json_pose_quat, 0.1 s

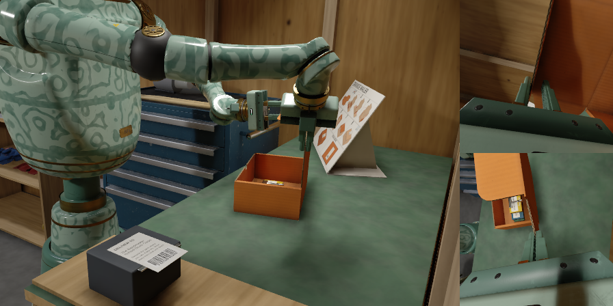R 612 -33 211, -6 47 -88, 100 10 -1, 2. L 537 216 235, 98 -15 10, 10 0 -99, 23. Base. Camera 701 -908 450, -27 92 -29, 96 29 3
{"right": {"position": [0.612, -0.033, 0.211], "rotation": [0.186, -0.653, -0.717, -0.159], "gripper": 0.002}, "left": {"position": [0.537, 0.216, 0.235], "rotation": [0.487, -0.435, 0.511, -0.559], "gripper": 0.023}, "base": [0.000, 0.000, 0.000]}

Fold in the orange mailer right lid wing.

{"right": {"position": [0.613, -0.034, 0.211], "rotation": [0.184, -0.654, -0.717, -0.156], "gripper": 0.000}, "left": {"position": [0.536, 0.215, 0.251], "rotation": [0.401, -0.519, 0.565, -0.500], "gripper": 0.058}, "base": [0.000, 0.000, -0.001]}
